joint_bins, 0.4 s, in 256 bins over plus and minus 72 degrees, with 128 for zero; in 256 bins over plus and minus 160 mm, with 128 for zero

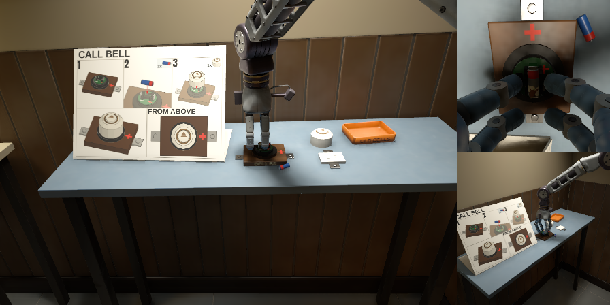R joints -25 58 70 0 52 -155, 882 298 50, 0 -1 -100, -100 0 0, 19, tips 18 -18 147, 18 18 147, -18 18 146, -18 -17 147. Torso joints 478. Camera 121 320 456, 86 6 -50, 4 -100 -5

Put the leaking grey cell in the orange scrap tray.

128 129 128 128 127 128 0 128 135 128 128 123 128 128 123 128 128 133 128 128
